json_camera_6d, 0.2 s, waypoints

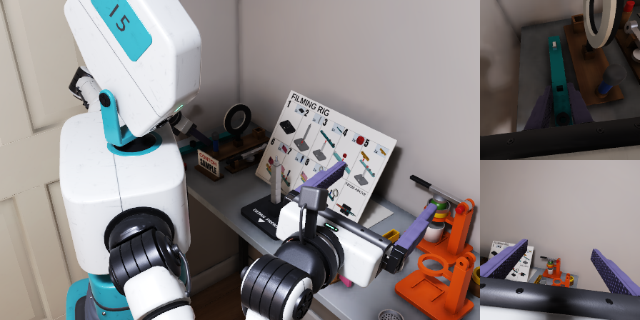R 198 45 747, 61 -36 70, 78 41 -47, 128. L -127 -73 1923, 56 41 72, 58 42 -70, 30. Base. Camera 976, -2 -85 -53
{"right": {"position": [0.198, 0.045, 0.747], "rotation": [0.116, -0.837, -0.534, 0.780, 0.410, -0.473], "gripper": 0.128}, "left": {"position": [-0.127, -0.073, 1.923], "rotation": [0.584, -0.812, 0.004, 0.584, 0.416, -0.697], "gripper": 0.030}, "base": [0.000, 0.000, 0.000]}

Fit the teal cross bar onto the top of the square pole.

{"right": {"position": [0.198, 0.045, 0.747], "rotation": [0.116, -0.837, -0.535, 0.780, 0.410, -0.473], "gripper": 0.128}, "left": {"position": [-0.126, -0.107, 1.902], "rotation": [0.583, -0.812, -0.003, 0.586, 0.423, -0.691], "gripper": 0.000}, "base": [0.000, 0.000, 0.000]}
